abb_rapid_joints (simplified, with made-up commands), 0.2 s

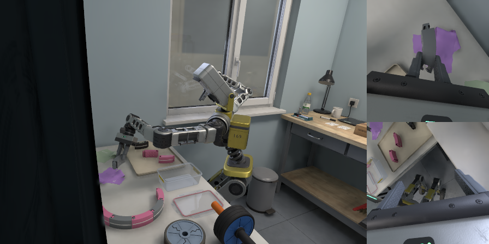R joints 57 118 -7 130 -34 82 18, 240 -267 329, 38 40 -83, 37 -89 -26, 110. L joints 93 51 -92 88 -116 105 115, 509 393 112, 7 52 -85, 99 -14 0, 26. Torso joints 300. Base. Camera -124 1368 705, 27 -91 -32, -95 -31 6
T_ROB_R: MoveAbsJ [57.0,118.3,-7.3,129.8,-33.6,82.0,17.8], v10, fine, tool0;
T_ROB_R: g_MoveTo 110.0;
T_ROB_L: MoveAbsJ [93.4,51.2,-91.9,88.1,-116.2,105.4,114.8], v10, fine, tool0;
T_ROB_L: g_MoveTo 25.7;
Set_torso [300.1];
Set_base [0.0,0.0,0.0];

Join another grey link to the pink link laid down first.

T_ROB_R: MoveAbsJ [57.8,118.3,-8.3,130.4,-33.9,81.8,17.7], v20, fine, tool0;
T_ROB_L: MoveAbsJ [93.3,56.0,-92.9,83.0,-117.4,104.3,113.7], v400, fine, tool0;
T_ROB_L: g_MoveTo 0.0;
Set_torso [303.1];
Set_base [-0.2,0.0,0.0];
